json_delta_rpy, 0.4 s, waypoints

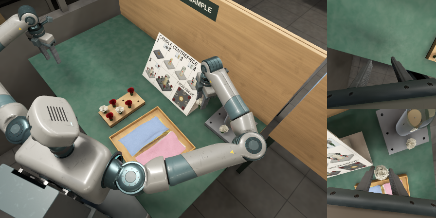R 563 -354 188, 0 1 -100, -77 -63 -1, 46. L 487 471 239, 0 0 -100, 0 -100 0, 61. Base. Camera -76 -408 1078, 50 20 -84, 39 -92 1

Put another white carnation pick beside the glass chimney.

{"right": {"position": {"x": 114.9, "y": -111.9, "z": 0.5}, "rotation": {"roll": -0.5, "pitch": -0.1, "yaw": 8.9}, "grip": 0.33}, "left": {"position": {"x": 0.1, "y": 0.3, "z": -0.1}}, "base": {"forward": 0.1, "left": 0.0, "turn_left": 0.0}}
